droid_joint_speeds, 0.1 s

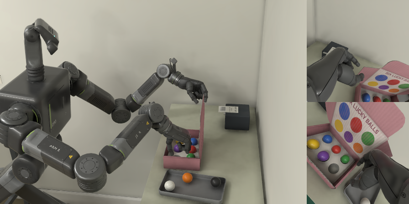R joints 80 20 -67 90 49 -78 45, 576 -8 893, -1 3 -100, 94 34 0, 28, tips 15 17 125, 15 77 126, 6 44 74, -10 40 66, -21 39 59. L joints 43 21 9 96 46 -74 47, 633 271 976, 37 -78 -50, -90 -43 0, 12, tips 15 -28 124, 15 -66 126, 7 -43 74, -10 -40 66, -21 -39 59. Torso joints 210. Base. Camera 746 -1181 1727, -19 87 -46, 98 19 -5

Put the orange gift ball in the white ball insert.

[-0.03, 0.24, 0.05, 0.07, -0.18, -0.20, 0.38, 0.71, 0.000, 0.000, 0.000, 0.000, 0.000, 0.000, 0.000, 0.000, 0.000, 0.000, 0.000, 0.000, 0.000, 0.000, 0.000, 0.02, 0.00, 0.00, 0.00, 0.00, -0.01, 0.01, 0.87, 0.000, 0.000, 0.000, 0.000, 0.000, 0.000, 0.000, 0.000, 0.000, 0.000, 0.000, 0.000, 0.000, 0.000, 0.000, -0.007, 0.000, 0.000, 0.00]
